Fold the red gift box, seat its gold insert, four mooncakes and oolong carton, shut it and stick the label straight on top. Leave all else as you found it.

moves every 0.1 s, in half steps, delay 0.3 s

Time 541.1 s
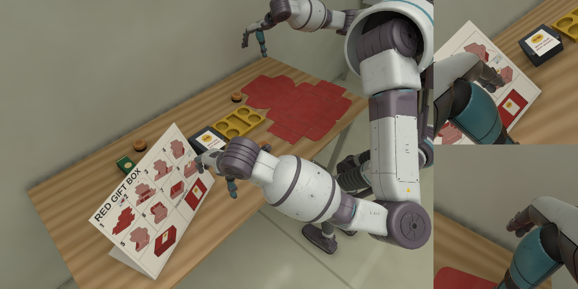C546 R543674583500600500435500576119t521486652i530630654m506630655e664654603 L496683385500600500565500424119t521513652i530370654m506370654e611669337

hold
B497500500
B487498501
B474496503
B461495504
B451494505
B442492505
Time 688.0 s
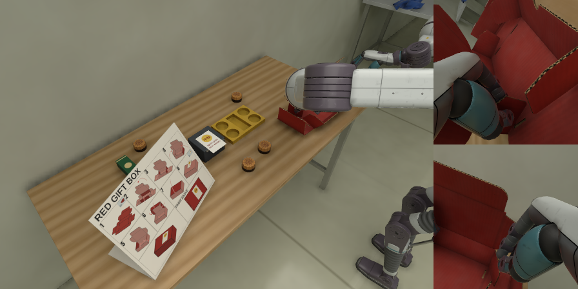C546 R656685535453588512437458565000t521550652i530565654m506563654e788605568 L592718512473592528430500429000t523447650i528429654m507433651e566601392

R440510483520502518500 L502528501e500526500
R424516476523502521500 L500528500
R421516480523502523500e392562501
R421516480525504524500e390560498
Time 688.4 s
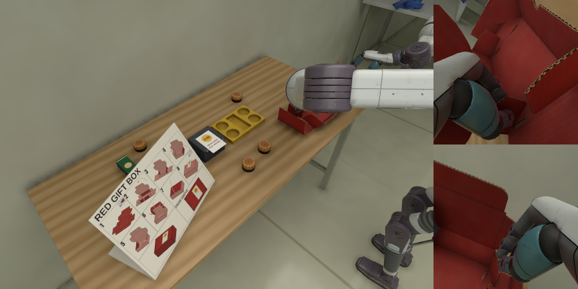C546 R654685535451586514439455565000t521550652i530565654m506563654e786606569 L592718512473592528430500429000t523447650i528429654m507433651e566602391

R427516479523504523500e398560492
R452512486515502515500
hold
hold
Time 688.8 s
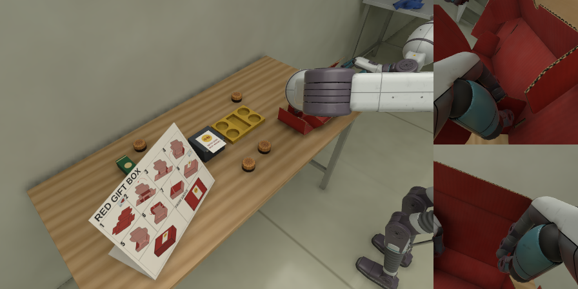C546 R639687531439574528448436557000t521550652i530565654m506563654e764618570 L592718512473592528430501429000t523447650i528429654m507433651e566603390

hold
hold
hold
hold
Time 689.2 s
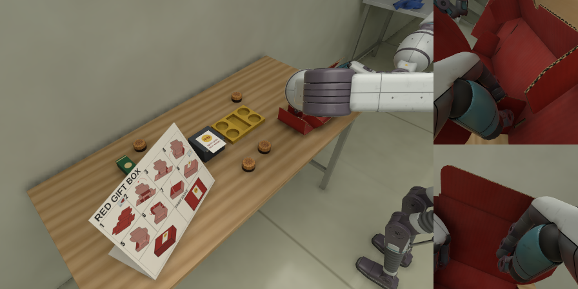C546 R633688529435568534453429553000t521550652i530565654m506563654e756623569 L592718512473592528430501429000t523447650i528429654m507433651e565604390

R496504505
hold
hold
hold
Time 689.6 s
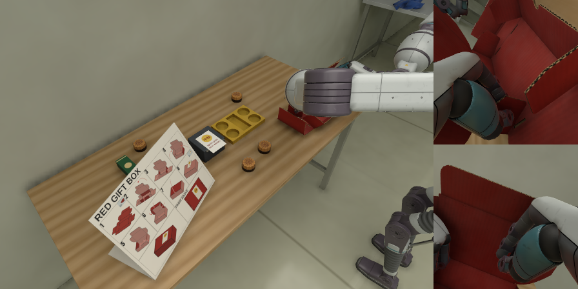C546 R633688529435568534453429553000t521550652i530565654m506563654e756623569 L592718512473592528430501429000t523447650i528429654m507433651e565604390

R482486518
R470472533e498472506
R460464545497500497500e496460507
R458470546493500494500e496458507
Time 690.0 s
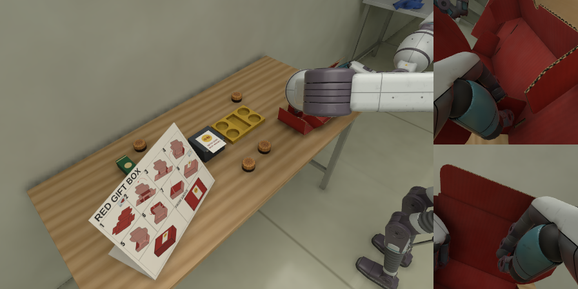C546 R632688529435568534453429553000t521550652i530565654m506563654e756623569 L592718512473592528430501429000t523447650i528429654m507433651e565604390

R455474548490500491500e496460505
R455480550488500490500e495460505
R456488552487500488500e493462504
R454494553487500488500e489464503
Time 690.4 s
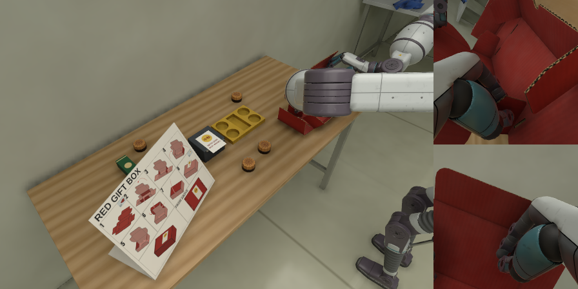C546 R625682537437571532451432555000t521550652i530565654m506563654e756617570 L592718512473592528430501429000t523447650i528429654m507433651e565604390

R454500553487500488500e485466502
R454506553485500485500e479468500
R454516552485500485500e477474500
R455520550485500487500e473478499
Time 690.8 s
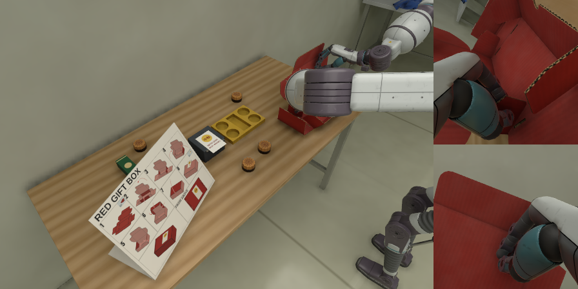C546 R616679547442578525446441560000t521550652i530565654m506563654e754609571 L592718512473592528430501429000t524447650i528429654m507433651e565604390

R461524543487500488500
R471520536490500491500
R492506512497500497500
R517492490505500504500
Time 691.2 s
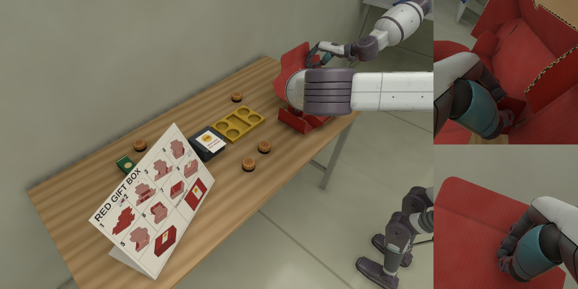C546 R608682556450585517441453566000t521550652i530565654m506562653e749604571 L592718512473592528430501429000t524447650i528429654m507433651e566603391

R549482468513500512500e541514503
R570482459517502515500e557520504
R577492463513504512500e560522502
R572504474505506505500t501503500i500497499e552518500
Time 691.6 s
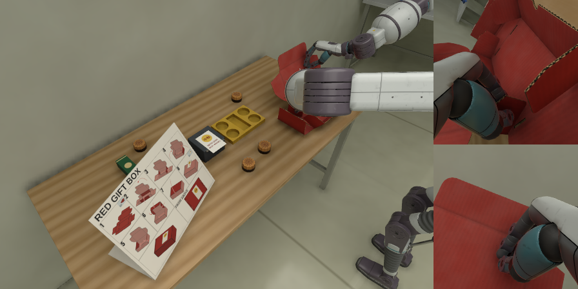C546 R608682557451585517441453566000t521550652i530565654m506563654e748603571 L592718512473592528430501429000t524447650i528429654m507433651e566603391

R559518490491510495500e537504500
R548524501481514486500e525492501
R539524509476518483500i500498499e514482502
R536526512472518480500
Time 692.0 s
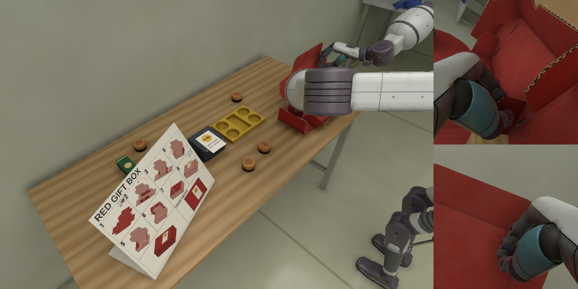C546 R624680550446581524447445564000t521550653i530564654m506563654e760607571 L592718512473592528430501429000t524447650i528429654m507433651e566604391

R534526514473518478500
R534526514473518478500
R536528512471520477500
R535528514471520477500e506478500
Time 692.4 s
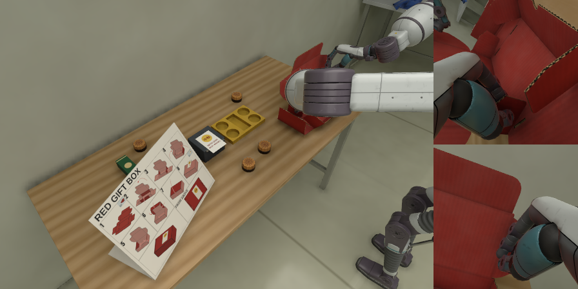C546 R633685551458590515450464579000t521551653i531565654m506563654e764604572 L592718512473592528430501429000t524447650i528429654m507433651e565604390

R533526516473518478500t500502499e504474501
R531524515474516480500
R521518508483510485500
R505506505493504494500
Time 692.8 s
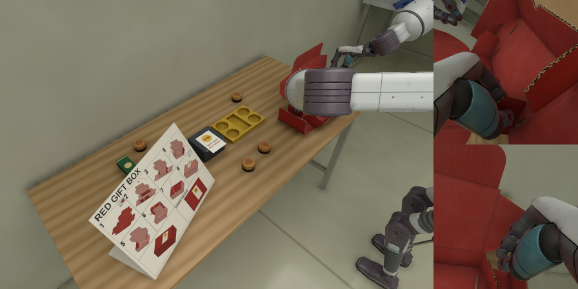C546 R641691553473596501458488590000t521551653i531565654m506563654e766601572 L592718512473592528430501429000t524447650i528429654m507433651e565604390

R497502503
hold
R495500503502500501500
R485494496510494507500
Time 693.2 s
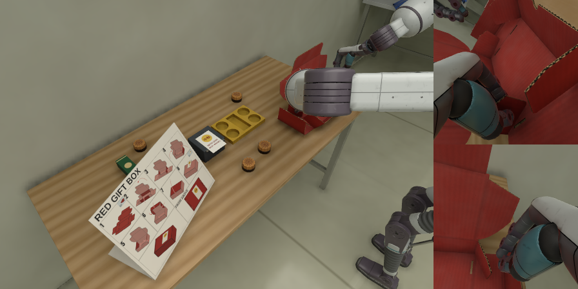C546 R645693553480598492463500593000t521551652i531565654m506563654e767599572 L592718512473592528430501429000t524447650i528429654m507433651e565604390

R474486490521486514500
R466482486528482520500
R465480486529482521500e492516500
R466482486528482520500e490516499
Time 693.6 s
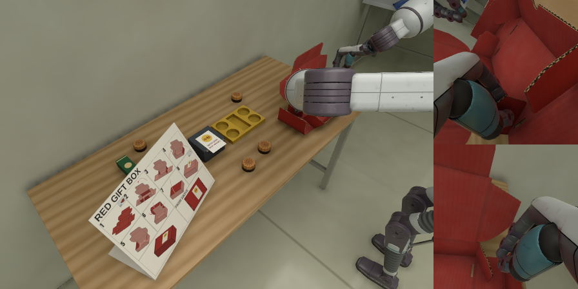C546 R643691553476597499459491591000t521551652i531565654m506563654e767600572 L592718512473592528430501429000t524447650i528429654m507433651e565604390

R465480486527482522500t501502500i499497499e492518500
R466486486527482522500e494524500
R466484488529482523500e492522500
R465486490528482520500
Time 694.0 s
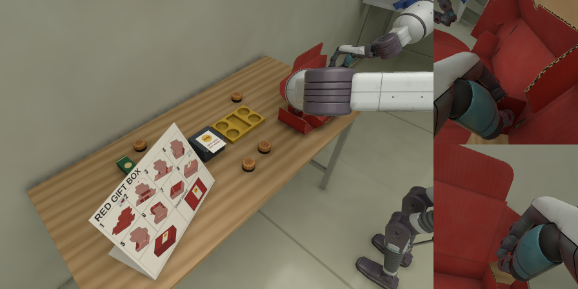C546 R636686551463592512452470582000t521550652i531565654m506563654e765602572 L592718512473592528430501429000t524447650i528429654m507433651e566603391

R465486492526482520500t501502499
R461488499518484516500
R454490510512488510500
R443496524502492501500e468488501
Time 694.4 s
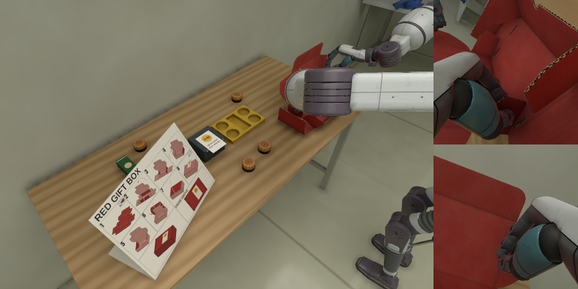C546 R629682548448582524448448568000t521550653i530565654m506563654e763606571 L592718512473592528430501429000t524447650i528429654m507433651e566604391

R438502536491496493500e460474501
R438508545485498487500i500498500e461470499
R442516550483500485500e461474497
R448526552483500485500e459480497
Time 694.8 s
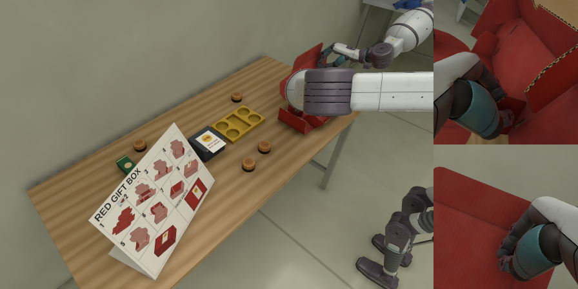C546 R618680551444579524445443561000t521550653i530565654m506563654e756606572 L592718512473592528430501429000t524447650i528429654m507433651e565604390

R452536551485500485500e459486497
R458544546487500488500e459494497
R464544540488500490500
R479528523493500494500i500498499
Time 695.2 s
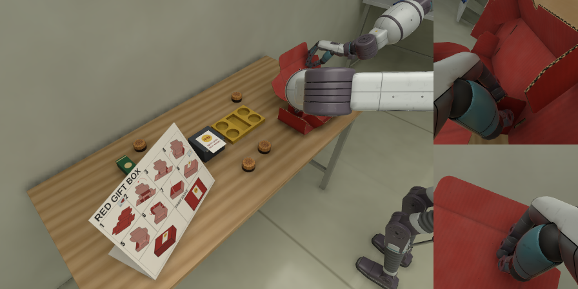C546 R607684561452587514440456566000t521550653i530565655m506562653e748602571 L592718512473592528430501429000t524447650i528429654m507433651e566604391

R498502506500500500500
R528476483509500507500
R553462467513500512500e557506506
R572466460515502515500e569510505
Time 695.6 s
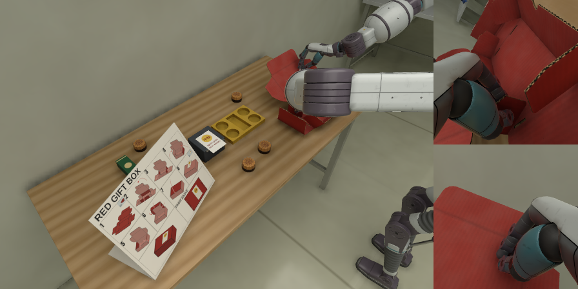C546 R603689565456589510438462568000t521550653i530565655m506562653e744602571 L592718512473592528430501429000t524447650i528429654m507433651e565604390

R577478463513504512500e568514503
R570498474503508503500e553508503
R558510487491512495500e537502500
R547522497481518486500e520490502
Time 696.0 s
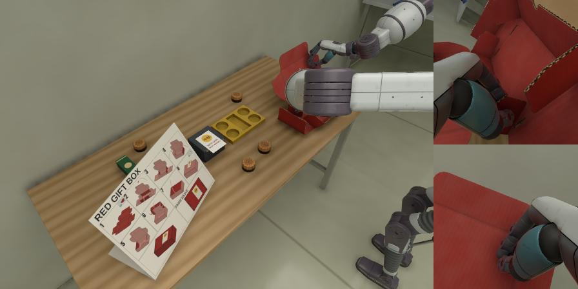C546 R615682559449584518442451565000t521550653i530565655m506563654e753602571 L592718512473592528430501429000t524447650i528429654m507433651e566604391

R540528505476520481500e510482501
R536532506473520478500e502480501
R535530508471520477500e502480501
R538530506471520477500e502480501
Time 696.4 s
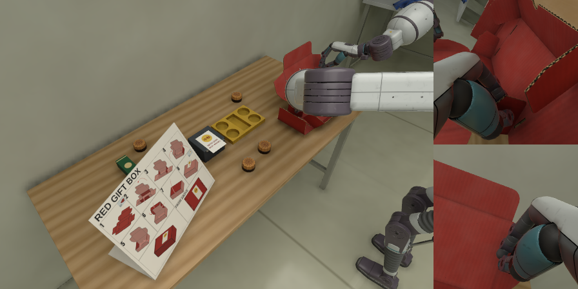C546 R627684556455588517447458574000t521550653i530565655m506563654e762603572 L592718512473592528430501429000t524447650i528429654m507433651e566604391

R537532508473520478500e502482501
R535530510473520478500
R533530509475518478500
R521520506483512485500
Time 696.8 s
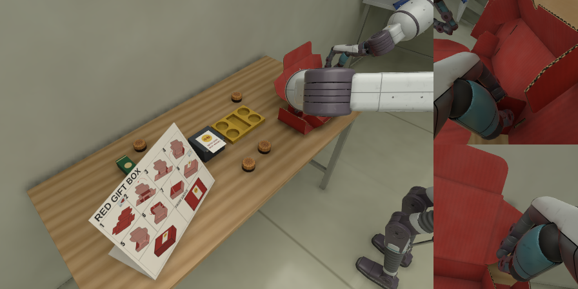C546 R637691556471596502455485588000t521550653i530565655m506563654e763599572 L592718512473592528430501429000t524447650i528429654m507433651e566604391

hold
Ri500497499
hold
R497508503
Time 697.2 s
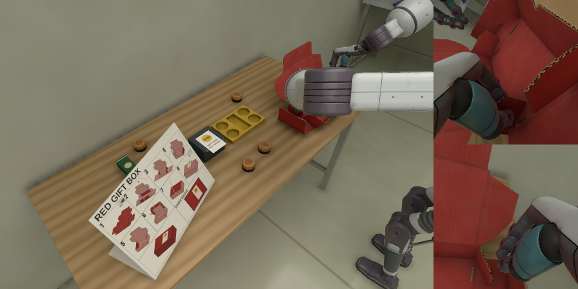C546 R642695557480598492462500593000t521550653i530565655m506563654e764598572 L592718512473592528430501429000t524447650i528429654m507433651e566604391

R497528503
R495550503e485522500
R495562505i500498499e482530499
R493562504e482530499
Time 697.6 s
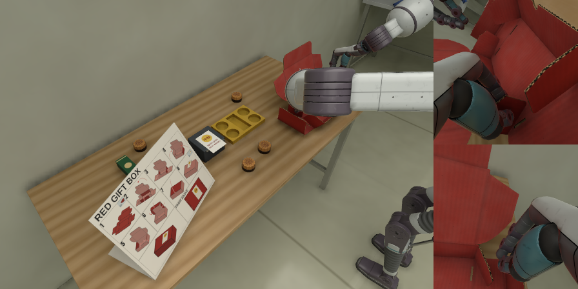C546 R642697557480598492462500593000t521550653i530564655m506563654e763598572 L592718512473592528430501429000t524447650i528429654m507433651e566604391

R495560496e482530499
R493550490e478528498
R488536478i499496499m500498500e476524497
R484538468t501506499i499494499m500497500e468526497
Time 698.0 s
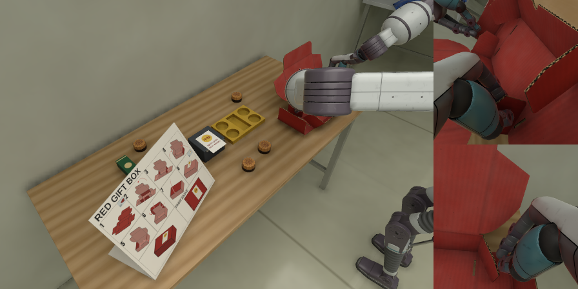C546 R641707557481598492462500593000t521550653i531564654m506563654e760603572 L592718512473592528430501429000t524447650i528429654m507433651e566603391

R484532468
R488518468
R501490473i500490497m500498499
R513456483t500504499i500488496e522472502
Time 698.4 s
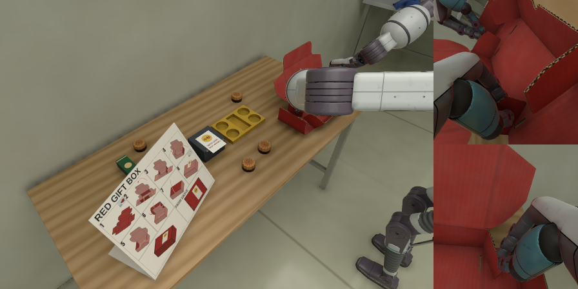C546 R640709554480598493463499593000t521552652i529568656m506562655e757606571 L592718512473592528430501429000t523447650i528429654m507433651e566604391

R519428497t501506498i500489496m500497498e537454502
R527424506500502500500t500501499i500497498m500502499e544452500
R527448508498506499500t500499500i500499499m500504500
R518470509496506499500i500500499
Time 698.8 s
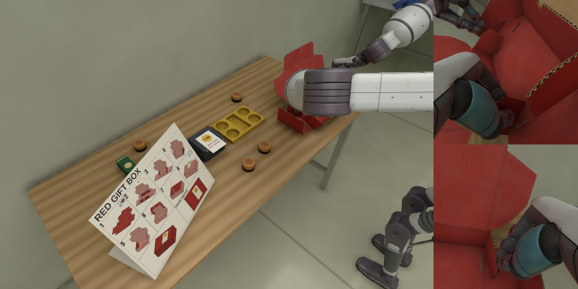C546 R642703550480598492462500593000t521552653i530565655m506562654e758604572 L591719512473592528430501429000t524447650i528429654m507433651e565604390

R512490510495508496500t500495501i500504500m500506501
R509494511497508497500t500497501i500502500m500503501
R510496509497510497500t500495500i500505500m500505500
R510496509496510499500t500499500i500501500m500502500
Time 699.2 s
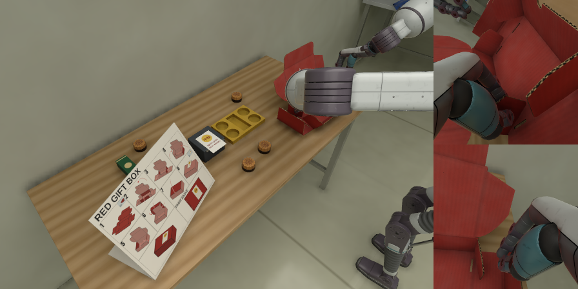C546 R648693551480598492466501594000t521550653i530566655m506565654e766597572 L591718512473592528430501429000t524447650i528429654m507433651e566604391

R511498511496510499500t500496500i500504500m500504500
R511498511496508499500t500498500i500501500m500501500
R510498509496508499500t501495500i500504500m500504500
R510498509497510497500t501499500i500501500m500501500
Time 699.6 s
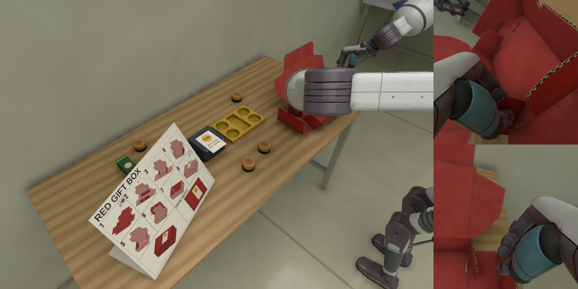C546 R650692552480598491472503596004t521546653i530570655m506570654e768597572 L591718512473592528430501429000t524447650i528429654m507433651e566603391

R510498509497510497500t500496500i500504500m500504500
R509496511498510499500t500499500i500501500m500501500e504492499
R510496509498508499500t500496500i500504500m500504500
R510498509496510499500t500499500i500501500m500501500
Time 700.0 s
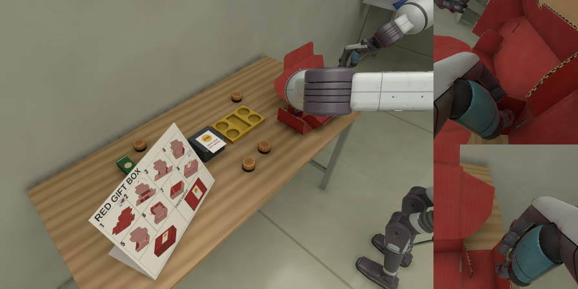C546 R653690554480598490480506598011t521542653i530574655m506574654e771596571 L591718512473592528430501429000t524447650i528429654m507433651e566603391

R510500509492512498500t500496500i500504500m500504500
R509502507490514499500t500499500i500501500m500501500
R505502504488516499500t500496500i500504500m500504500
R504504501485518500500t500499500i500501500m500501500
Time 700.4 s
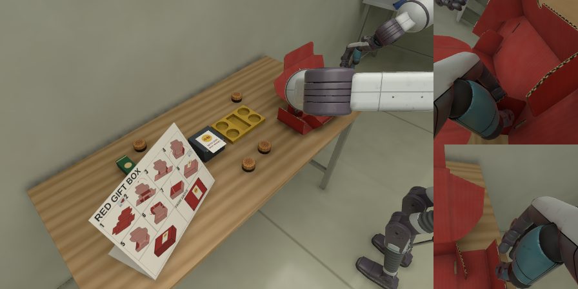C546 R655689555480597489486508599016t521540653i530576655m506576654e772595571 L591718512473592528430501429000t524447650i528429654m507433651e566603391

R502504501484518500500t500496500i500504500m500504500
R502504499481520501500t500499500i500501500m500501500
R502504499481520501500t500496500i500504500m500504500e504500499
R504506499482520499500t500499500i500501500m500501500
